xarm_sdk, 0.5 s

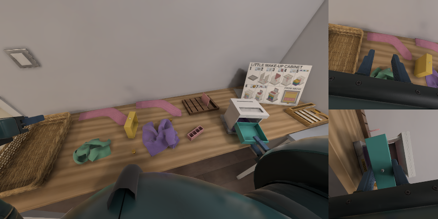R 278 -548 74, 100 -2 9, -9 3 100, 36. L 465 355 301, 83 -8 -55, -10 -100 0, 38. Base. Head -15 44. Camera 109 -22 587, 70 -19 -69, -26 -97 0
right.set_servo_cartesian([277.8, -548.3, 73.9, 85.0, 1.3, 88.8])
right.set_gripper_position(275)
left.set_servo_cartesian([464.9, 354.8, 301.3, 179.7, -56.4, -5.3])
left.set_gripper_position(292)
base.move(0.0, 0.0, 0.0)
head.move(-14.9, 44.0)

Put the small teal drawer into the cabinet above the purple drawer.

right.set_servo_cartesian([283.4, -552.8, 71.7, 84.9, 1.3, 89.2])
right.set_gripper_position(6)
left.set_servo_cartesian([465.0, 355.1, 301.1, 179.7, -56.4, -5.3])
head.move(-14.8, 44.0)
